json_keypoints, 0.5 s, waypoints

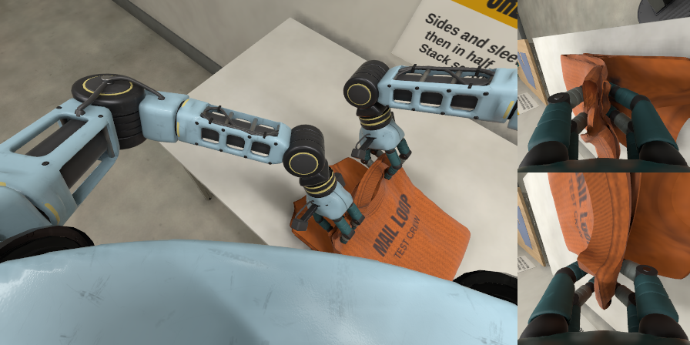R 383 -279 956, -38 -51 -77, 46 62 -64, 2, tips 20 -8 132, 19 10 132, -19 6 131, -19 -9 133. L 227 -163 956, -38 -51 -77, 46 62 -63, 2, tips 18 3 131, 19 -14 133, -19 -12 133, -19 5 131. Base. Head 6 66. Camera 113 4 1469, 40 4 -91, 10 -99 0
{"right": {"points": [428.8, -217.4, 1048.0, 378.1, -285.7, 962.6, 388.1, -272.1, 948.6], "thumb": [19.7, -7.8, 132.4], "index": [18.6, 10.3, 131.5], "middle": [-18.6, 6.0, 131.0], "ring": [-18.6, -9.5, 133.0]}, "left": {"points": [272.4, -101.8, 1049.0, 232.1, -156.2, 949.3, 222.0, -169.5, 963.0], "thumb": [18.0, 3.4, 130.5], "index": [18.6, -14.4, 132.8], "middle": [-18.6, -11.5, 132.8], "ring": [-18.6, 5.1, 130.7]}, "base": [0.0, 0.0, 0.000], "head": [0.101, 1.151]}

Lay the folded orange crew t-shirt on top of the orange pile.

{"right": {"points": [444.3, -196.7, 1013.9, 390.9, -268.1, 933.1, 399.6, -256.4, 919.4], "thumb": [18.9, 17.2, 118.1], "index": [18.6, -23.3, 110.4], "middle": [-18.6, -25.1, 109.3], "ring": [-18.6, 25.4, 109.8]}, "left": {"points": [287.3, -81.7, 1014.7, 243.8, -141.2, 919.6, 235.0, -153.1, 933.1], "thumb": [18.6, -17.1, 118.5], "index": [18.6, 21.6, 111.2], "middle": [-18.6, 23.3, 109.9], "ring": [-18.6, -24.8, 110.8]}, "base": [0.1, 0.1, 0.000], "head": [0.101, 1.150]}
